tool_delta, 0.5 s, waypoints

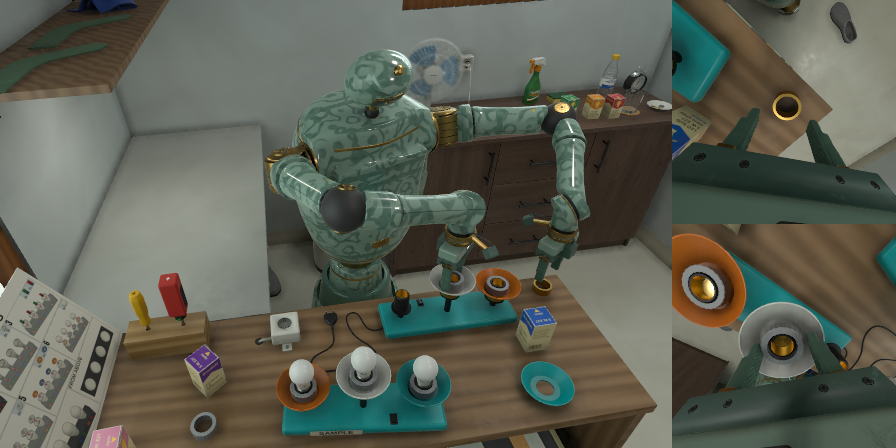R 261 801 815, -1 100 -1, -59 -1 -81, 62. L 545 872 901, -2 100 -1, 79 2 61, 66. Base. Camera 949, -2 61 79, 100 3 0

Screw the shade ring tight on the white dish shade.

R500500500500500539488 L500500500 B500500500
